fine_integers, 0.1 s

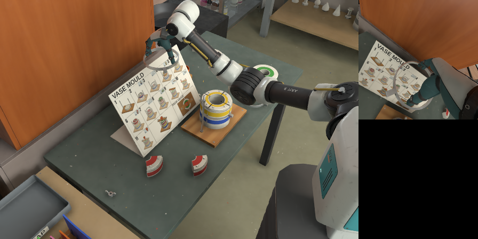R 577 -539 360, -3 3 -100, 91 -41 -4, 96, tips 13 -7 125, 24 106 124, 6 107 125, -10 40 66, -22 39 60. Base. Camera 327 513 1148, 12 -68 -72, -99 -17 0
57686,-53944,36033,-25967,-16853,133,9600,1326,-657,12457,2412,10625,12396,621,10686,12503,-979,4046,6575,-2159,3886,5951,0,0,0

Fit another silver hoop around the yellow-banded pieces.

57725,-53992,36036,-25969,-16850,154,9600,1689,-3914,10825,2510,10981,12275,422,13573,11406,-982,4051,6562,-2099,3881,5952,-678,2120,-917
